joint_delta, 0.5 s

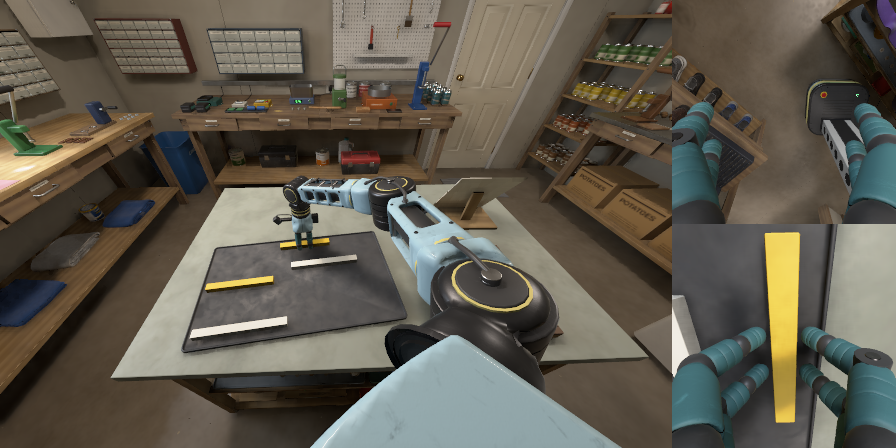R joints 74 46 -91 55 88 -73 49, 567 -393 27, 0 0 -100, 78 -63 0, 28, tips 19 -22 131, 19 22 131, -19 22 131, -19 -22 131. L joints 71 82 -46 108 -84 115 -64, 393 411 303, 0 0 -100, 0 -100 0, 112, tips 19 66 131, 19 -66 131, -19 -66 131, -19 66 131. Torso joints 726. Base. Head -47 42. Camera 110 -61 613, 50 -55 -67, -73 -68 0

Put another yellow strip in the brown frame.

R500501500502500499502476t500507500i500492500m500494500r500508500 B500500500
